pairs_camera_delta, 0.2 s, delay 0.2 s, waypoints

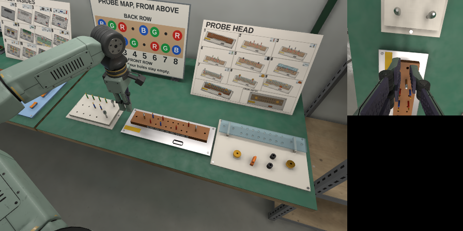R -168 -40 709, 2 64 77, 21 -76 62, 15. Base. Camera 621, -1 -63 -77

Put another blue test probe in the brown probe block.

position x=-51 y=-13 z=+13 rotation rx=+0.2 ry=-0.3 rz=+0.1 grip=+1 | base forward=+0 left=+0 turn_left=+0.0
